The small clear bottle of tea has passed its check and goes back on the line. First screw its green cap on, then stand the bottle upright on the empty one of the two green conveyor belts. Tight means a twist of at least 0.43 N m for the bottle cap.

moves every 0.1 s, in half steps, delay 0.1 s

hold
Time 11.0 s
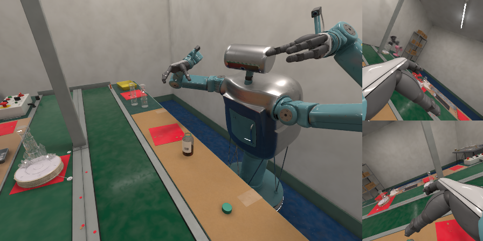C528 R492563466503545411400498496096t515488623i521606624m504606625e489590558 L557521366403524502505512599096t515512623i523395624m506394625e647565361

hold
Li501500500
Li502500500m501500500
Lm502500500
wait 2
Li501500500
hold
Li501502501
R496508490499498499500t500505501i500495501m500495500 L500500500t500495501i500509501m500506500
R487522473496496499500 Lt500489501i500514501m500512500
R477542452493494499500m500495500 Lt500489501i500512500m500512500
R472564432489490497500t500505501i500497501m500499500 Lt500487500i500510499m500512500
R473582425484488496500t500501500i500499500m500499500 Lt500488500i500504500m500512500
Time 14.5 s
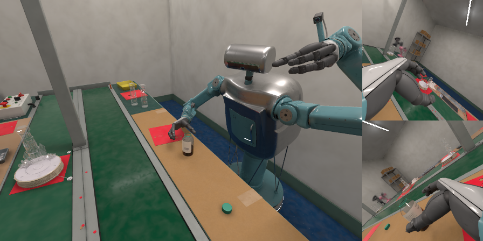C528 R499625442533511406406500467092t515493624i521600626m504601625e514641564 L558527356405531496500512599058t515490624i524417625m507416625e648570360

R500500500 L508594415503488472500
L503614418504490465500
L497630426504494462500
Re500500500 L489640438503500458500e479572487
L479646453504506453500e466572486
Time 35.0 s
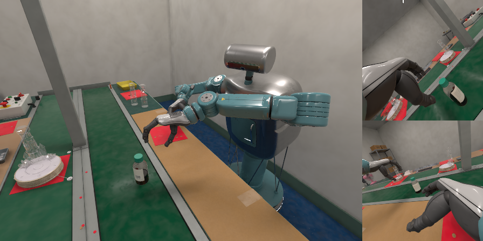C528 R495610450532547418407500464088t515495624i521598625m505598625e497613568 L476595385453588489585548521062t515492624i524415626m507414626e584558365

hold
hold
hold
L500500500
hold
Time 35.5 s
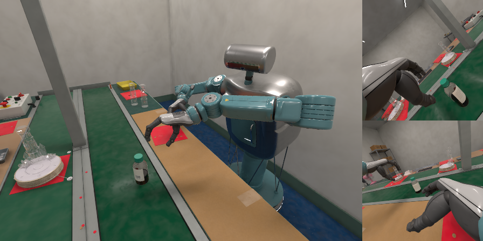C528 R495610450532547418407500464088t515495624i521598625m505598625e497613568 L477595385451587488584550520062t515492624i524415626m507414626e587559363

hold
hold
hold
hold
hold
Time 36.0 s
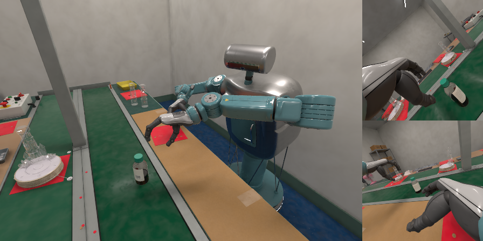C528 R495610450532547418407500464088t515495624i521598625m505598625e497613568 L477594385452587488584550520062t515492624i524415626m507414626e587559363

done
